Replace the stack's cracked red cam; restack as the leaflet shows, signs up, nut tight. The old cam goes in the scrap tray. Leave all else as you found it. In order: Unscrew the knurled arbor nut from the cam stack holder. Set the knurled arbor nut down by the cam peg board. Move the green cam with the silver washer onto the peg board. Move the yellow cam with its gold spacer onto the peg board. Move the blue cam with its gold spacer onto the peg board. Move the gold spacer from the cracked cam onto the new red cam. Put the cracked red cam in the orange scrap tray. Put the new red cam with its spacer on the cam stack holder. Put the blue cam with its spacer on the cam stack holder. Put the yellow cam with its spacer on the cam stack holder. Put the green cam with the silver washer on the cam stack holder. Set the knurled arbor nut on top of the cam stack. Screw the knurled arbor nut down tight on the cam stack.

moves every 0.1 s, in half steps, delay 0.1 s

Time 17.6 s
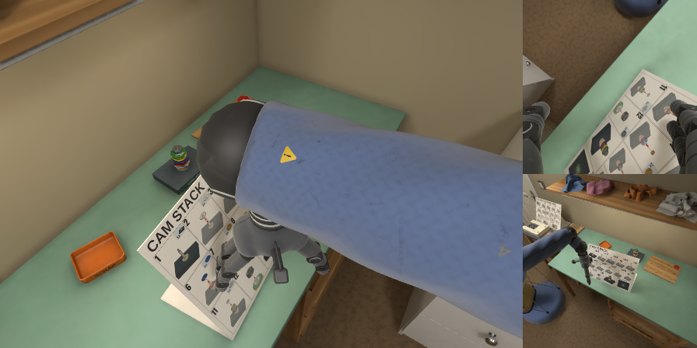C548 R495637318500600500400500491152t500408677i515590678m485590678e574529242

R499498498
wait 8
R501496496t500501500i500499500m500499500
R511498491t500509500i500491500m500491500
R527500485t500512500i500488500m500488500
R549502474500498500500t500511500i500489500m500489500
R568502464t500509499i500490499m500490499
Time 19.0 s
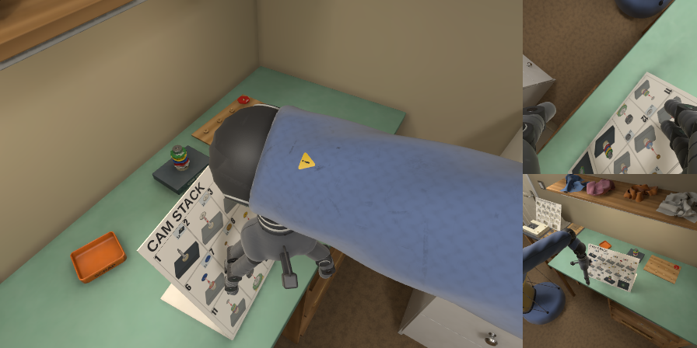C548 R501637315500600500400500491137t500420677i515579679m485579679e580530238

R585504455500498500500t500507500i500489500m500489500e575512454
R597508449t500506500i500489500m500489500e581514445
R601506449500498500500t500506500i500489500m500489500e585520440
R601508449499498498500t500507500i500489500m500489500
R591506454499496498500t500507500i500489500m500489500
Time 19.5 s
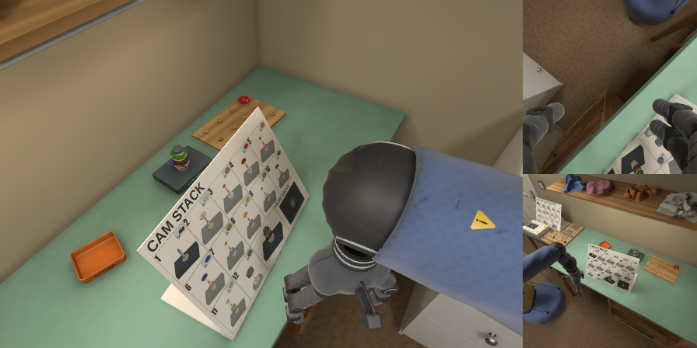C548 R527640302499600501401499489110t500430677i515563678m485563678e602534223

R579506459t500508500i500489500m500489500
R565504466t500508500i500488500m500488500e549520457
R553502471499498498500t500509499i500488497m500488497
R537500479t500509500i500488492m500488492
R525500486t500509500i500488486m500488486
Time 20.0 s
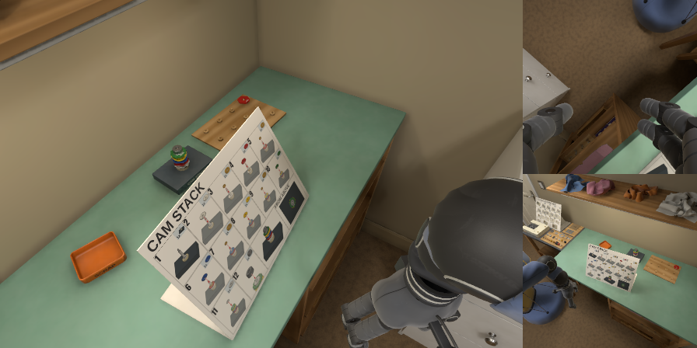C548 R544641294500600501401500486080t500442677i515545675m485545675e615540211

R510498492t500509500i500488485m500488485
Rt500511495i500489489m500489489
R499496498t500512490i500491495m500491495
Rt500512485i500498498m500498498
Rt500512486i500496499m500496499
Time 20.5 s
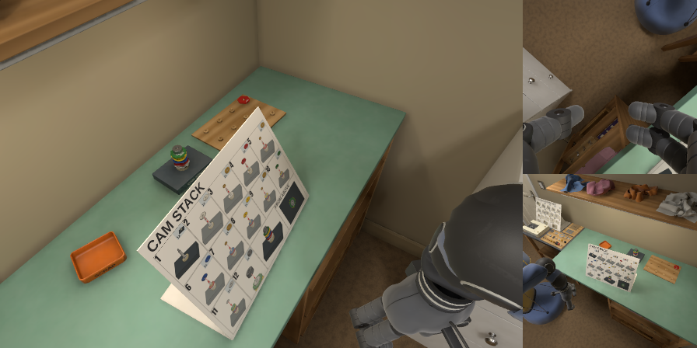C548 R546641293500600500401500487048t500459668i515529660m485529660e616540210

Rt500510491
R497496497t500508496
R495494497t500502502i500499500m500499500
Rt500501502i500494498m500494498
Rt500499499i500500501m500500501
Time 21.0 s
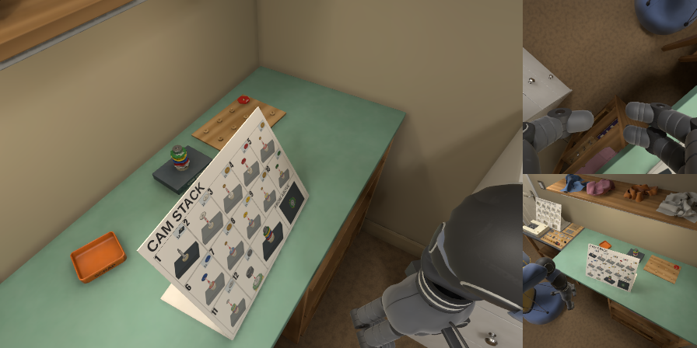C548 R546641293500600500401500487035t500469660i515527660m485527660e616540210

Rt500503498
Ri500503501m500503501
Ri500501500m500501500
B501497502
B503493504
B504490506
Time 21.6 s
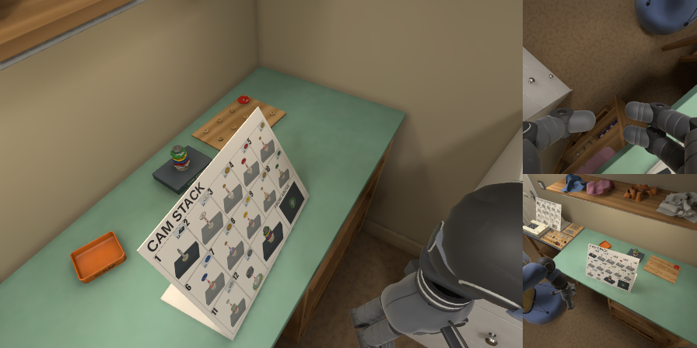C548 R546641294500600500401501486033t500472659i515527660m485527660e616540212

B505487509
B506483511
B508480513
R499496498 B510476515
B511473517
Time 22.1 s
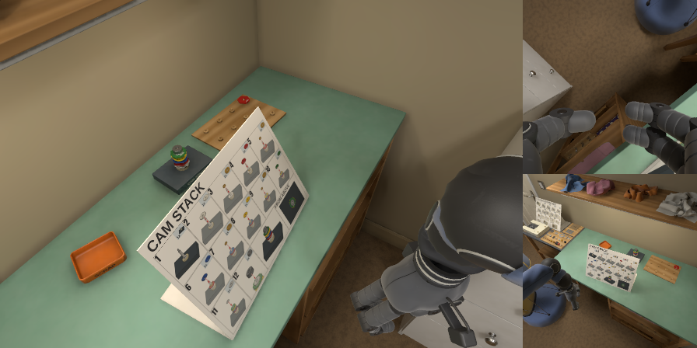C548 R548641302500600500402500482033t500472659i515527660m485527660e622540224

B512470519
B513467521
B514464523
B515462525
B516460526
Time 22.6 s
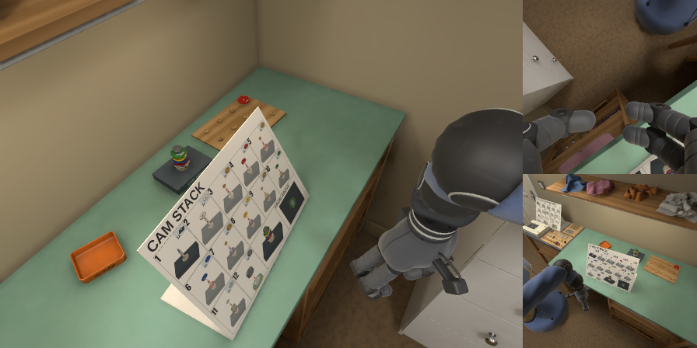C548 R550641318500600500403500474033t500472659i515527660m485527660e630540246

B518457528
B519455529
B519453530
B520451531
B521450533
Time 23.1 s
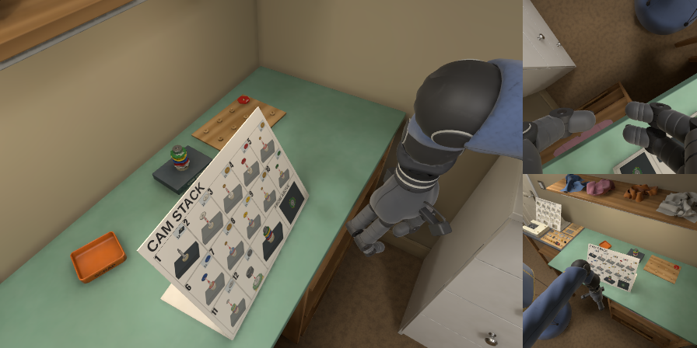C548 R551641340500600500407500463033t500472659i515527660m485527660e638540277

B521448534
B521448533
B522447534
B523446535
B523446535
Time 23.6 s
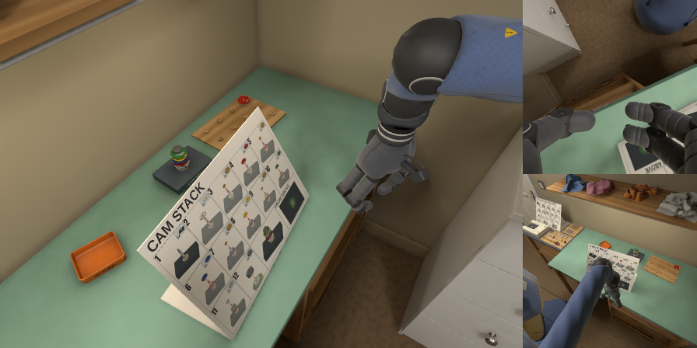C548 R549641365500600500412500452033t500472659i515527660m485527660e643540314

B522446535
B522446535
B522447535
B522447534
B522448534
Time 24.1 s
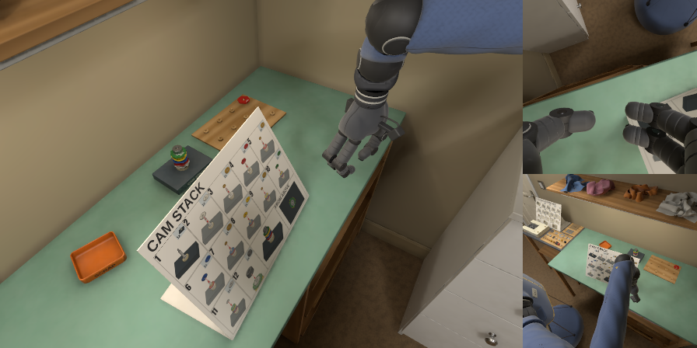C548 R543641390500600500419500441033t500472659i515527660m485527660e644540351

B522449533
B520451532
B520451531
B519453530
B518456529
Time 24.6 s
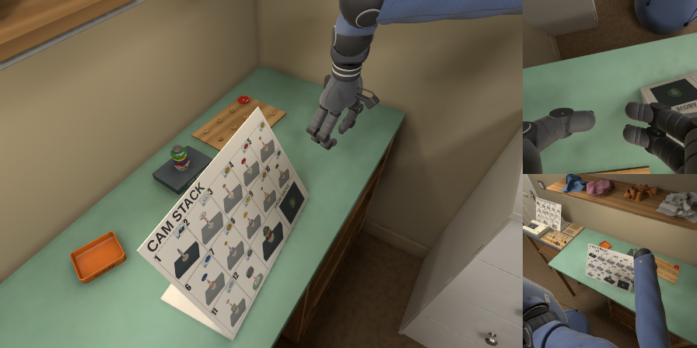C548 R536641413500600500427500432033t500472659i515527660m485527660e640540386

B517457528
B517460526
B516462524
B514465522
B512468521
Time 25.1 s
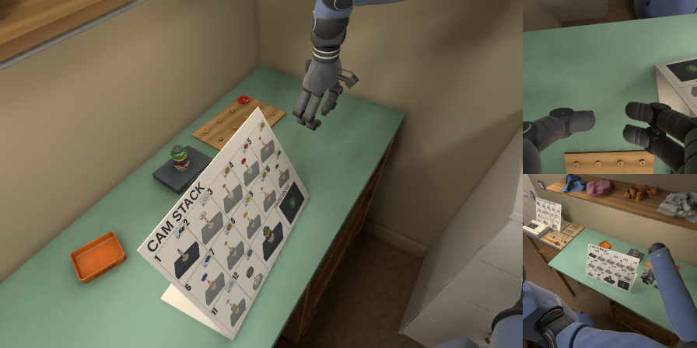C548 R528641430500600500434500425033t500472659i515527660m485527660e634540413

B512471519
B511474517
B509477514
B507480512
B506484511
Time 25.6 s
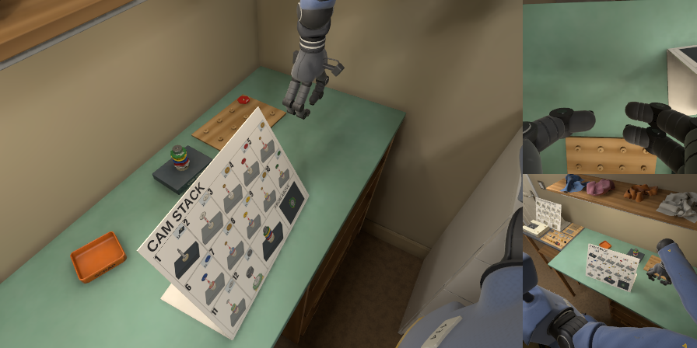C548 R522641440500600500438500421033t500472659i515527660m485527660e629540430

B505488509
B504491506
B502494503
hold
hold
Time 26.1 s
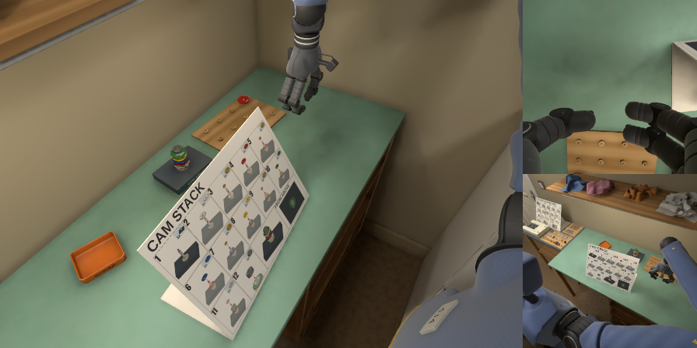C548 R520641444500600500440500420033t500472659i515527660m485527660e627540435

hold
hold
hold
hold
hold
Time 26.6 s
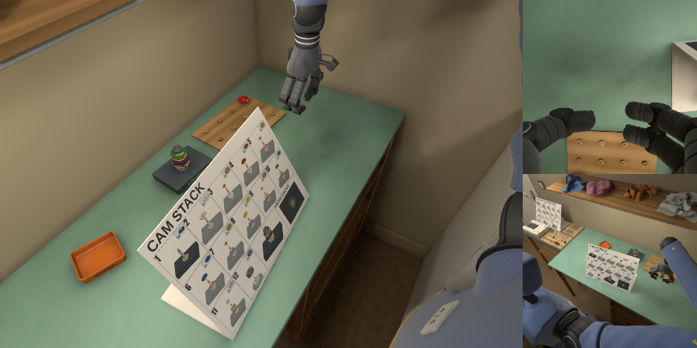C548 R520641444500600500440500420033t500472659i515527660m485527660e627540435

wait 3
R501496497e502510499
Re502516496
Re502518496
Re500518496
Re500520496
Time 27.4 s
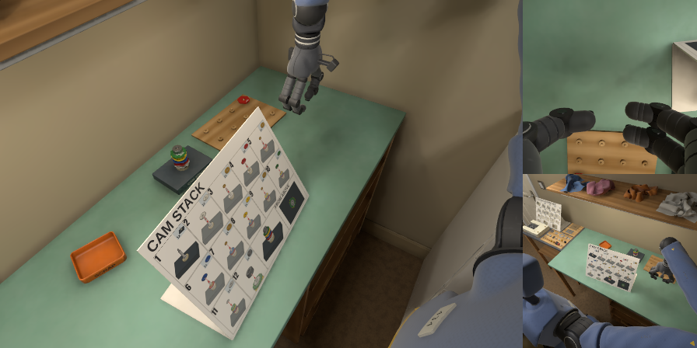C548 R520641444500600500440500420033t500472659i515527660m485527660e628543434

R501496497e501522493
Re500524491
Re500526491
Re500526491
Re499524489
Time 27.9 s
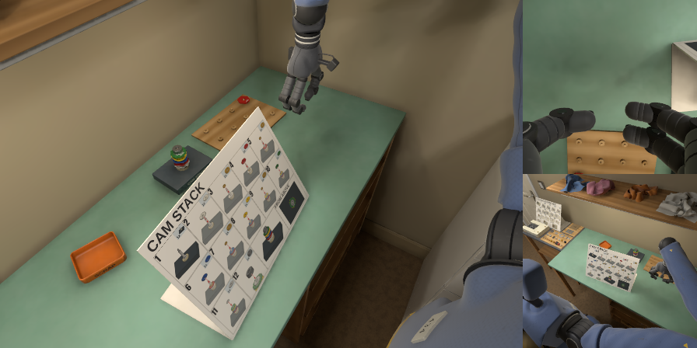C548 R520641444500600500440500420033t500472659i515527660m485527660e628548431

Re497520486
Re496514481
Re497512479
Re497512479
R499498498e495512480
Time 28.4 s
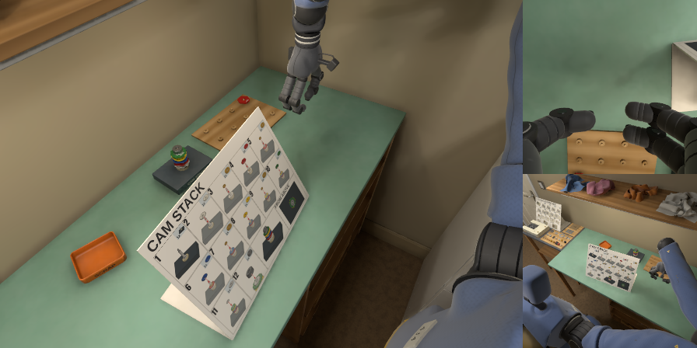C548 R520641443500600500440500420033t500472659i515527660m485527660e628551425

Re495512480
Re497514479
Re496514477
Re496512481
Re497510486
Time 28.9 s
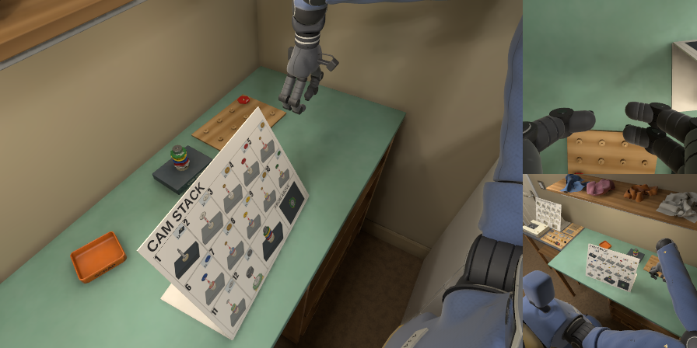C548 R520641444500600500440500420033t500472659i515527660m485527660e627554419

Re497508490
R501500497
Re498506497
hold
hold
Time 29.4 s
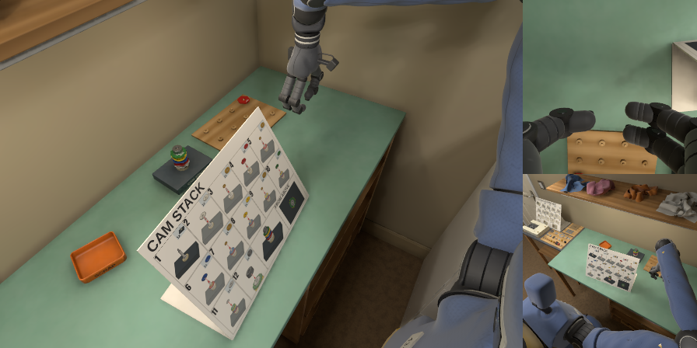C548 R520641444500600500440500420033t500472659i515527660m485527660e626555417

hold
hold
R488502502
R473506509
R452512516
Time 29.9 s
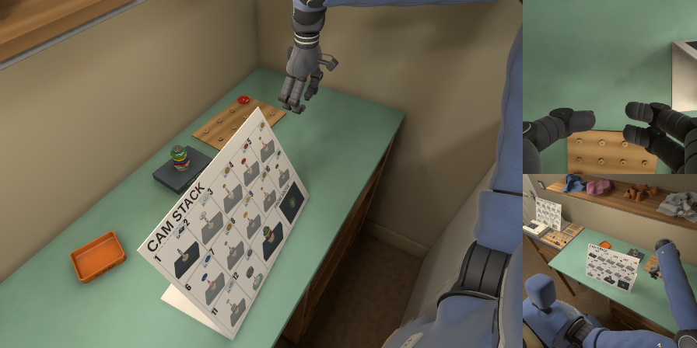C548 R518641444500600500440500420033t500472659i515527660m485527660e623555417

R434518521e435502511
R416522522e416502510
R404522517e405506510
R399522509e404508508
R399520500e406510505
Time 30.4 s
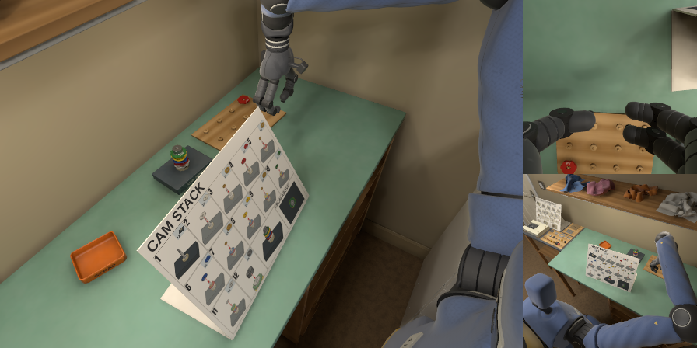C548 R497647450501600500440501420033t500472659i515527660m485527660e600554419

R403514486e413510501
R409510473e420510497
R413506460e427508493
R416504449e431506491
R422502439e436504488
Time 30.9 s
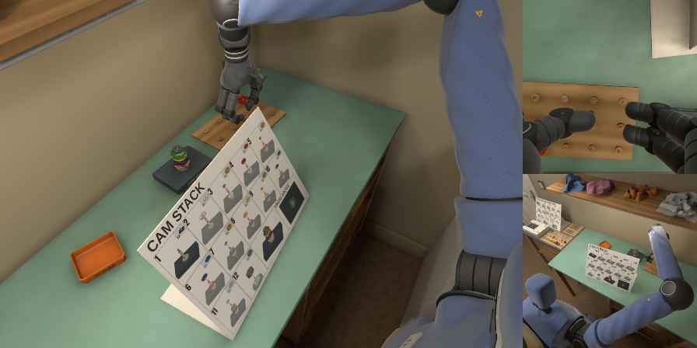C548 R472651444501600500440501420033t500472659i515527660m485527660e577555416

R425498428e440504483
R431494419e445502480
R436492412e450500480
R446490413e457498481
R457490421e463500484
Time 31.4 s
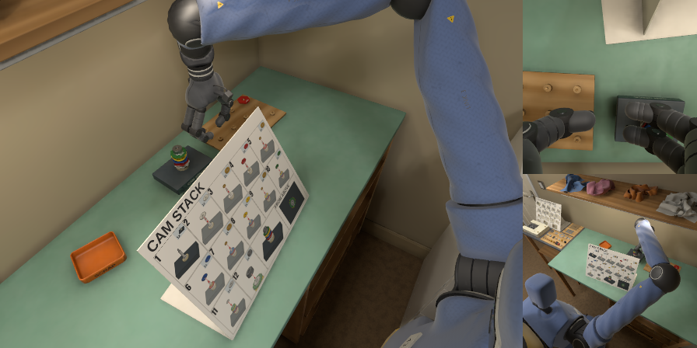C548 R453651424501600501440501420033t500472659i515527660m485527660e562554409

R470490434e473500488
R477492447e478500489
R485494460e485502494
R489496472e489504497
R495496482
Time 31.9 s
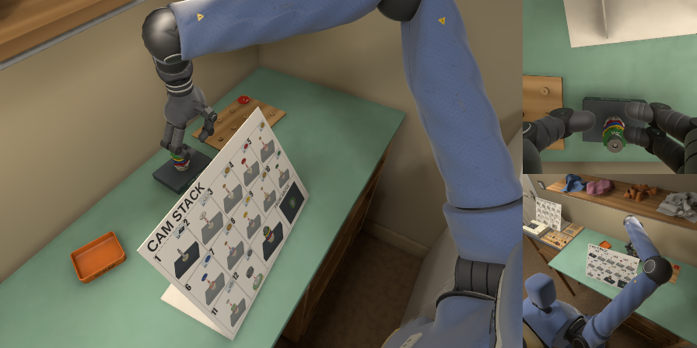C548 R446650410500600501440501420033t500472659i515527660m485527660e557552406

hold
R501496497
hold
R497498499500504500500
R486498508500524500500e485502494
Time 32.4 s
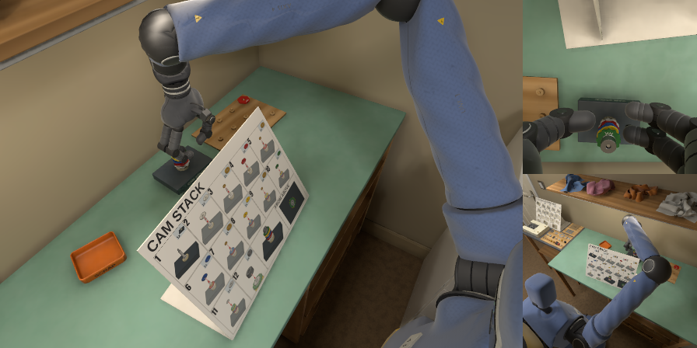C548 R445649409500600500440500420033t500472659i515527660m485527660e557553406

R473498517500548500500e474502487
R464498522501568502500e465514495
R462502526501580502500e460518495
R462504526500586500500e458516491
R464506522500584500500e457526501
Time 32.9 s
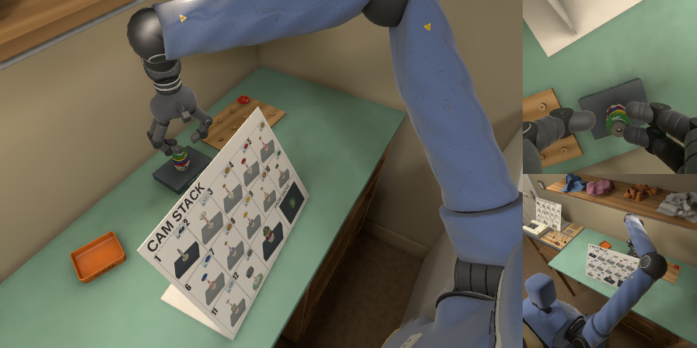C548 R437650415500600500407500464033t500472659i515527660m485527660e548554402

R471520518503574501500e464526505
R479530516503560501500e475522505
R490530506501536502500e484518509
R497528499
R501522497
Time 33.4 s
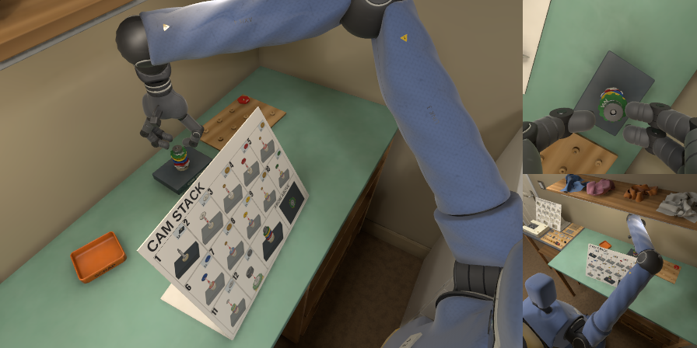C548 R431657419500600500401500516033t500472659i515527660m485527660e543559404

R501518497
R501510497500500500500
R501502497
hold
hold
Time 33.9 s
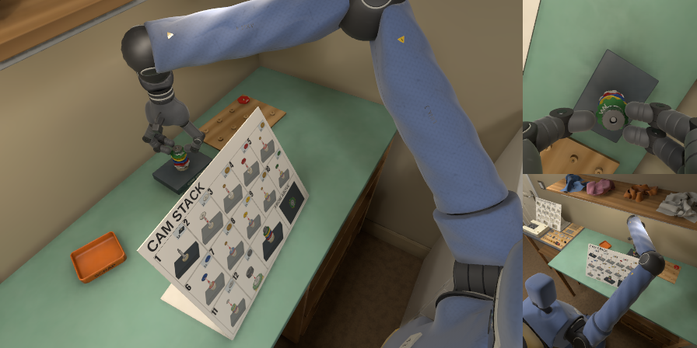C548 R431660419500600500401500516033t500472659i515527660m485527660e543561406

R498498497t500505500i500495500m500495500
R498500497
Ri500495500m500495500
Rt500503500i500495500m500495500
Rt500502500i500495500m500495500
Rt500503500i500495500m500495500
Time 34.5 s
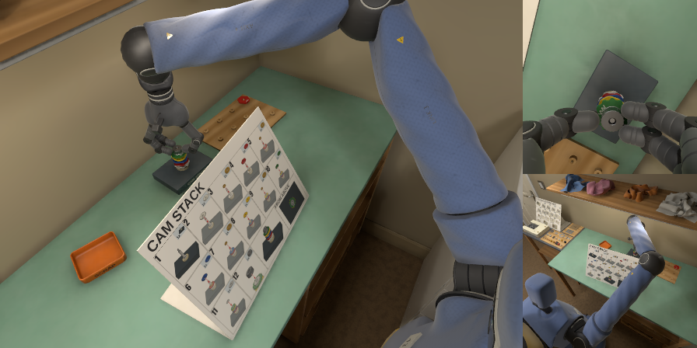C548 R431661419500600500401500516021t500477659i515521660m485521660e543561406

Rt500503500i500495500m500500499
Rt500504500i500501500m500501499
Rt500502498i500497498m500496498
Rt500508495i500491495m500489496
Rt500511492i500487493m500486494
R501496497502498499500t500512493i500487493m500486494
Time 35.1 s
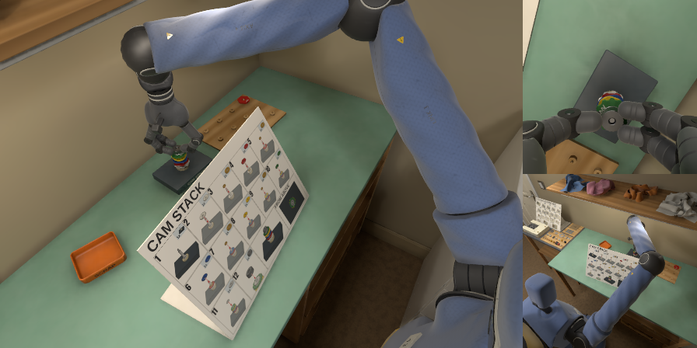C548 R431661419500600500401500516016t500480658i515518660m485520660e543561406

R502496499502486499500t500513492i500486493m500485493
R502496499500472500500t500515491i500485492m500484492
R502496499500458500500t500516490i500484491m500483491
R502496499500446500500e495486482
R502496499500430500500
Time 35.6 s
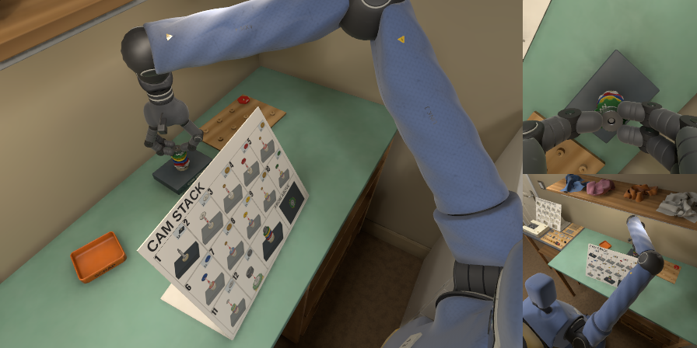C548 R431661419500600500401500486016t500480658i515518660m485520660e543558403

R502496499500416500500
R500496500500404500500e491476468
R500496500500396500500
R499496498502390499500
R499496498501388502500e489472456
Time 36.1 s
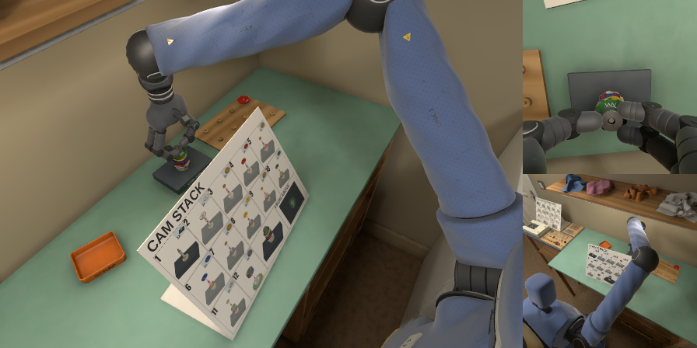C548 R431661419500600500449500414016t500480658i515518660m485519660e542551395

R499496498501394502500
R499496498500402500500e490492478
R498496497500406500500e491502496
R498496497501406502500e492506502
R497496495501406502500e492506502
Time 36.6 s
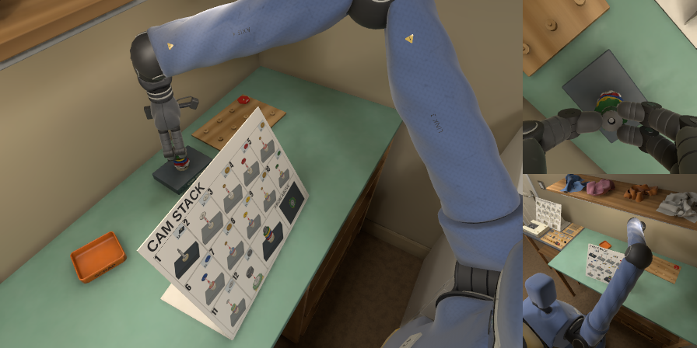C548 R430661420500600499538499408016t500480658i515518660m485519660e541548389

R497496495500406500500e491506500
R497496495500404500500e491506500
R499496494501404502500e494506501
R499496494501404502500e494506501
R499496494501420502500e492504502
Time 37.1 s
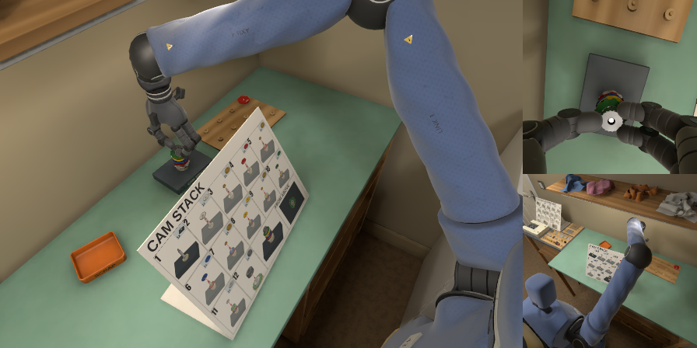C548 R430661419500600499596500471016t500480658i515518660m485519660e541548388

R499496494500458500500
hold
hold
R501496497500500500500
hold
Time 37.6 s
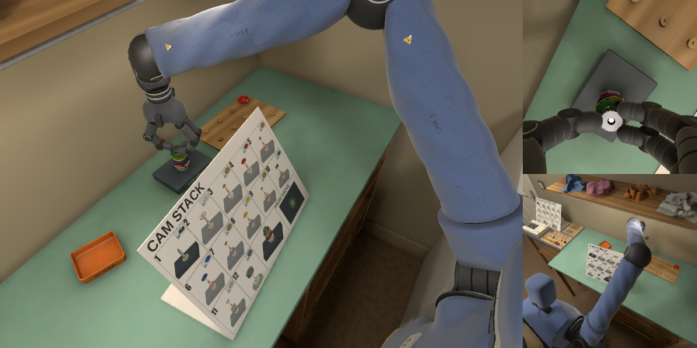C548 R430661419501600499600499490016t500480658i515518660m485519660e540547388

hold
hold
R500496496501496502500t500514491i500485491m500485492
R499496494501492502500t500507497i500493497m500493497e498508508
Rt500499500i500501500m500501500e495512512
Rt500498500i500502500m500502500e494514515
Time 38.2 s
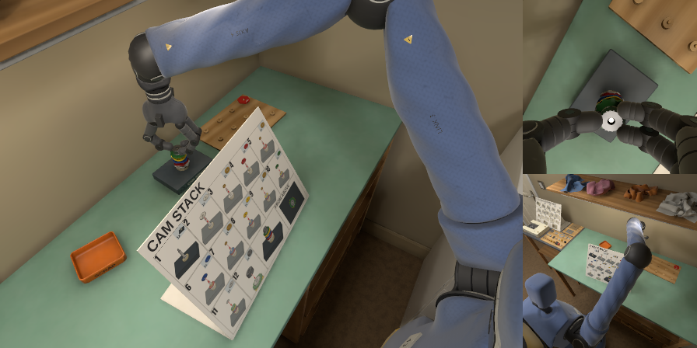C548 R430661419500600499600500494016t500480658i515518661m485519661e541548389

Rt500497500i500503500m500503500
Rt500496500i500504500m500504500e494516517
R501494497500508500500t500490501i500511500m500509500e494522526
R500494500500518500500t500485503i500521504m500516505e495528532
R500492500502534499500t500484511i500526516m500523517e495532535
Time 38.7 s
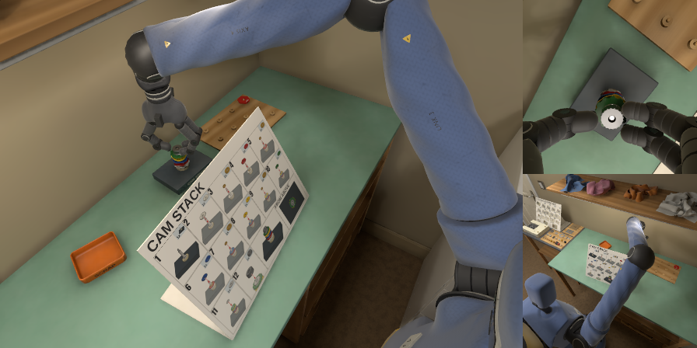C548 R430660419500600499599500488036t500470659i515529661m485529661e541551394

R501492497502548499500t500481518i500518516
R501490497500562500500m500511511
R501490497499572498500t500492508i500501504
R499490498501580497500
R498490497502588499500
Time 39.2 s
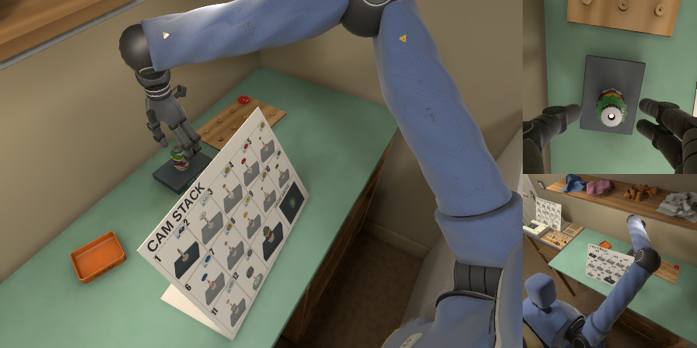C548 R430658419500600500575500434074t500451678i515548678m485547678e541557401

R499492494500592500500
R498490492500592500500e489526518
R496492489499592498500e484524512
R495492487501590497500e484520509
R495494487502584499500e488498491
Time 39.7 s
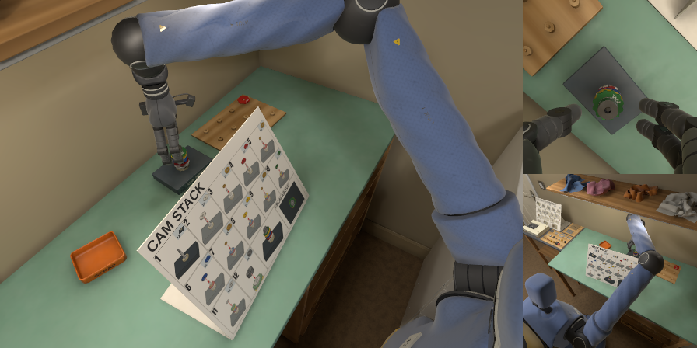C548 R429656418500600500499500400074t500451677i515548678m485547678e540563406

R495498487500576500500e490486478
R495496487500568500500e490490483
R494496490500556500500e490502494
R496496493500540500500e491506500
R499498494500524500500e494502497
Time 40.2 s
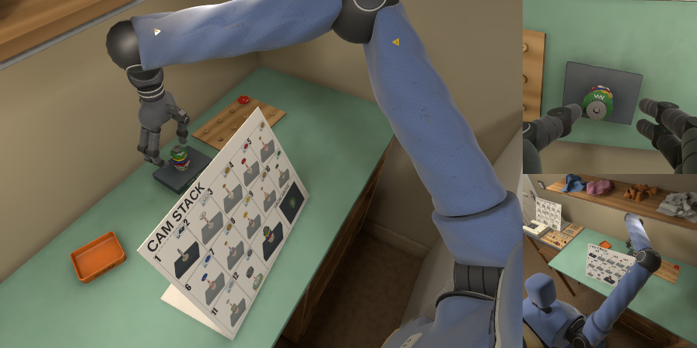C548 R427656415500600500445500417074t500451677i515548678m485547678e539561403

R500496496500510500500
hold
hold
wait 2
R497496490
R490496487
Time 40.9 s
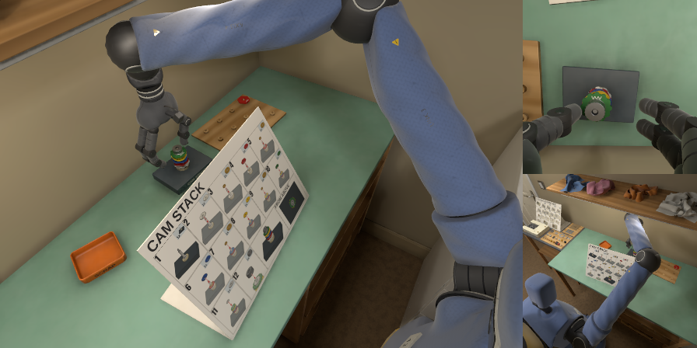C548 R427656415500600500441500419074t500451677i515548678m485547678e539560402

R477496492
R463498500
R458498491t500502500
R466498476t500503500
R483496461t500503500e482502485
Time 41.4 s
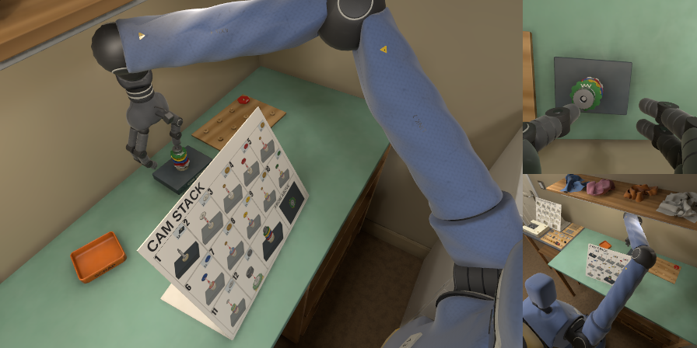C548 R419656413500600500441500419076t500449677i515548678m485547678e530562397

R497496454501502502500t500504500e496496493
R519496452
R539500460t500503500
R548498484
R545498507t500498500
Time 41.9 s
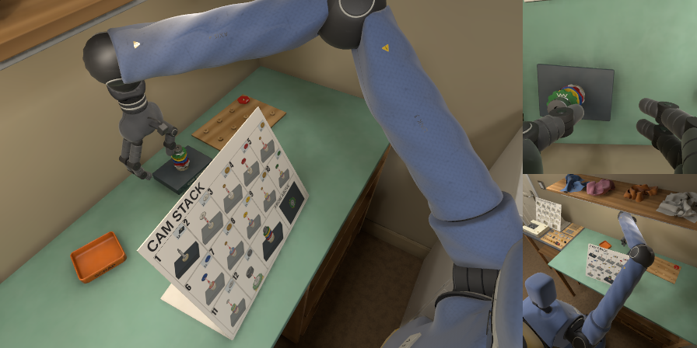C548 R423656404499600501442500419070t500455676i515548678m485547678e536559399

R534500524t500495500
R520500535t500494500
R499500539t500492501
R481500540t500491501
R464502530
